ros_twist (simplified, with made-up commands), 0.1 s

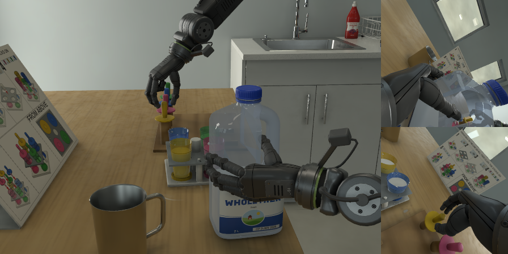R 534 -409 119, 0 0 -100, 97 23 0, 30, tips 12 18 104, 20 61 105, 5 60 105, -8 34 56, -18 33 50. L 485 18 152, 19 -97 17, -96 -15 22, 81, tips 12 9 104, 18 -87 105, 3 -88 106, -10 -88 102, -24 -87 86. Base. Camera 685 610 407, -20 -92 -33, -98 21 -1

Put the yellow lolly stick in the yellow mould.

right_twist: {linear: {x: 0.001, y: -0.001, z: -0.060}, angular: {x: 0.00, y: 0.00, z: 0.00}}
right_gripper: {position: 0.021}
right_thumb: {thumb_x: 0.000, thumb_y: 0.010, thumb_z: 0.000}
right_index: {index_x: 0.000, index_y: -0.013, index_z: 0.000}
right_middle: {middle_x: 0.000, middle_y: -0.013, middle_z: 0.000}
right_ring: {ring_x: 0.000, ring_y: 0.000, ring_z: 0.000}
right_little: {little_x: 0.000, little_y: 0.000, little_z: 0.000}
left_twist: {linear: {x: 0.000, y: 0.000, z: 0.000}, angular: {x: 0.00, y: 0.00, z: 0.00}}
left_gripper: {position: 0.081}
left_thumb: {thumb_x: 0.000, thumb_y: 0.000, thumb_z: 0.000}
left_index: {index_x: 0.000, index_y: 0.000, index_z: 0.000}
left_middle: {middle_x: 0.000, middle_y: 0.000, middle_z: 0.000}
left_ring: {ring_x: 0.000, ring_y: 0.000, ring_z: 0.000}
left_little: {little_x: 0.000, little_y: 0.000, little_z: 0.000}
cmd_vel: {linear: {x: 0.000, y: 0.000}, angular: {z: 0.00}}
